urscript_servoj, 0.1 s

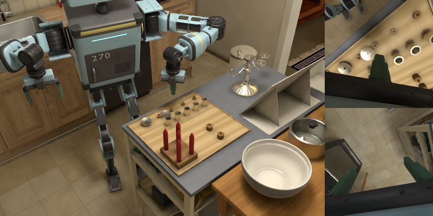R joints 134 72 -96 121 -74 101 -130, 379 -347 290, 0 0 -100, 0 100 0, 110. L joints 106 60 -95 133 83 -85 39, 352 238 127, 0 0 -100, 57 82 0, 0. Torso joints 461. Base. Camera 1551 -259 1077, -73 26 -63, 37 93 -4
servoj([2.3453, 1.2559, -1.6741, 2.1151, -1.2930, 1.7615, -2.2620]) # right
rq_move(0) # right
servoj([1.8483, 1.0413, -1.6574, 2.3190, 1.4529, -1.4865, 0.6727]) # left
rq_move(255) # left
set_torso([0.461])
set_base([0.000, 0.000, 0.0000])

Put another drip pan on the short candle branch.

servoj([2.3449, 1.2557, -1.6744, 2.1134, -1.2936, 1.7614, -2.2638]) # right
servoj([1.8266, 1.0183, -1.6673, 2.3107, 1.4162, -1.4654, 0.6417]) # left
rq_move(166) # left
